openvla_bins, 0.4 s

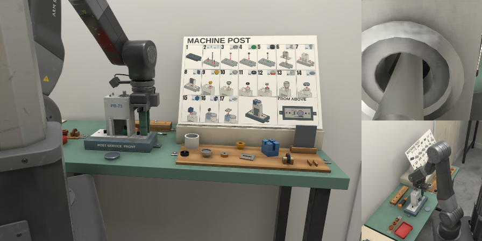R -108 29 786, 1 96 29, 13 -28 95, 17. Camera 303, -1 -96 -28

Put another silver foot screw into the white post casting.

128 101 124 128 118 125 39
